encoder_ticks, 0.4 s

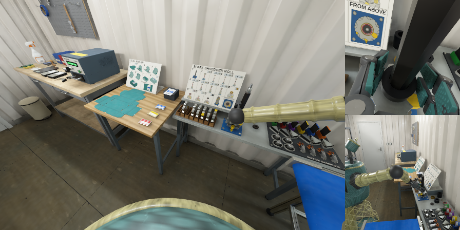R joints 123 49 36 118 32 71 119, 809 -387 93, 75 -44 -50, -51 -86 0, 59. Torso joints 556. Base. Camera 135 8 614, 76 8 -65, 11 -99 0
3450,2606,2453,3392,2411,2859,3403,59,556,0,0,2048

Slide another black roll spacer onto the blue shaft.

3435,2604,2453,3388,2404,2856,3413,75,556,0,0,2048
